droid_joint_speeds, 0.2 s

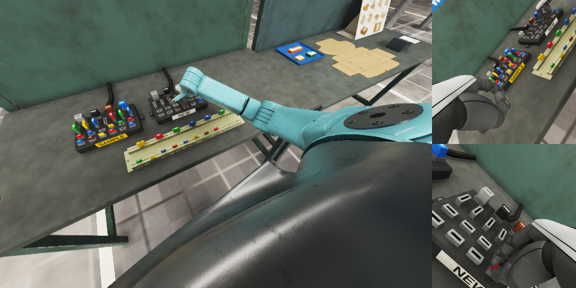R joints 46 28 -38 85 17 -72 41, 619 -244 57, 9 -2 -100, 98 -15 9, 0, tips 15 40 124, 25 54 125, 5 54 125. L joints 78 93 -61 139 84 -63 25, 363 303 238, 0 0 -100, -91 42 0, 0, tips 33 -78 95, 29 -110 121, 6 -40 64. Torso joints 346. Base. Camera 109 -41 528, 43 -33 -84, -61 -80 0

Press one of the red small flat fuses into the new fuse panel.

[0.00, 0.00, 0.00, 0.00, 0.00, 0.00, 0.00, 1.00, -0.001, 0.005, 0.002, 0.003, 0.002, 0.005, 0.000, 0.000, 0.000, 0.00, 0.00, 0.00, 0.00, 0.00, 0.00, 0.00, 1.00, 0.000, 0.000, 0.000, 0.000, 0.000, 0.000, 0.000, 0.000, 0.000, 0.000, 0.000, 0.000, 0.00]
